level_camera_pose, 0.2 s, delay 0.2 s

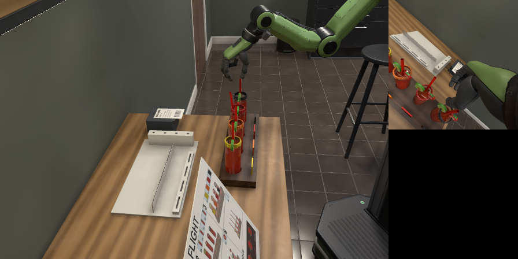R 122 552 1193, 8 100 -1, -100 8 -2, 27, tips 15 26 124, 24 68 125, 6 68 126, -10 40 66. Base. Camera 1644, -3 55 84, 100 6 0
R531638548508600499400508498027t500500500i500500500m500500500r500500500 B500500500

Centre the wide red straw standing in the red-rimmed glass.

R525635534517598493402517495027
